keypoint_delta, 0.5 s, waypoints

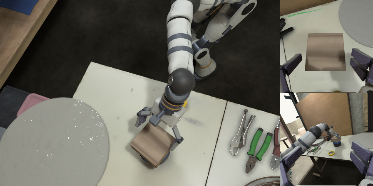R -18 582 783, 11 7 -99, -95 30 -9, 120. L -26 774 196, -34 85 -40, -76 0 65, 120. Camera 921, -9 91 41, 100 10 0

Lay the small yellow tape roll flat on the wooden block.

R500500500 L573537625505495500467497506
